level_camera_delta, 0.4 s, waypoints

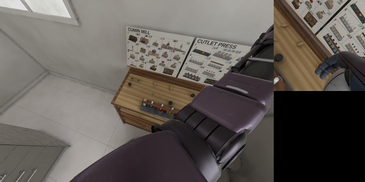R 395 521 212, 0 100 0, 14 0 99, 40, tips 13 13 104, 20 66 105, 5 65 105, -8 34 56, -18 33 50. Base. Head -30 57. Camera 765, 0 84 54, 100 0 0

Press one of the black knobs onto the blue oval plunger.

R555500478500524500501t500500500i500500500m500501500r500500500l500500500 B500500500
